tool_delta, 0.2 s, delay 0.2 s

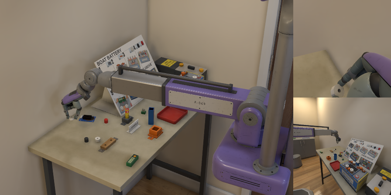R -333 1116 1742, 0 100 1, -99 0 11, 3, tips 15 29 122, 16 63 122, 7 32 70, -8 28 65, -17 31 57. Base. Camera 1245, 0 50 86, 100 0 0

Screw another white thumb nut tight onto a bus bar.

R424428462500501497497t502515495i501488497m500500501r500500500l500500501 B500500500
